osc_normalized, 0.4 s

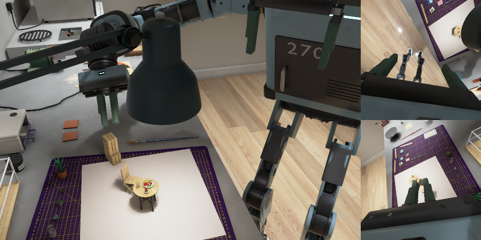R 523 -368 198, 54 54 -64, 59 -79 -16, 14. L 431 -30 396, 0 0 -100, 0 -100 0, 110. Camera 955 86 593, -71 -44 -55, -52 85 -1

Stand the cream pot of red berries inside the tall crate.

[0.057, 0.199, -0.146, 0.007, -0.166, 0.407, 0.75, 0.000, 0.000, 0.000, 0.000, 0.000, 0.000, -1.00]
